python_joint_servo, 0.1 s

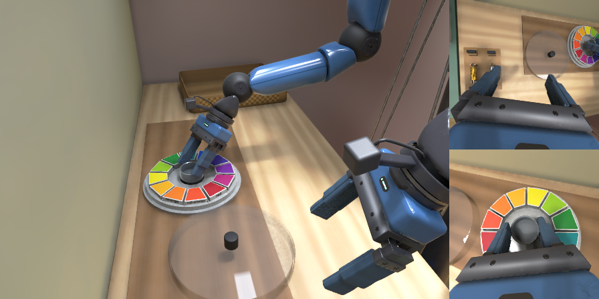R joints 12 -6 87 21 -44 148, 525 -255 62, 65 11 -75, 17 -99 0, 57. L joints 11 -2 114 26 -91 148, 494 197 213, 40 -37 -84, -47 -87 16, 94. Torso joints 816. Base. Camera 726 410 528, -35 -78 -52, -91 42 -3
right.servo_j([0.214, -0.105, 1.522, 0.366, -0.770, 2.579])
right.gripper.move(0.057)
left.servo_j([0.194, -0.041, 1.995, 0.455, -1.585, 2.590])
left.gripper.move(0.094)
torso.move(0.816)
base.move(0.000, 0.000, 0.000)

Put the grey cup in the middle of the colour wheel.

right.servo_j([0.218, -0.106, 1.518, 0.372, -0.766, 2.571])
right.gripper.move(0.053)
left.servo_j([0.195, -0.041, 1.996, 0.455, -1.585, 2.590])
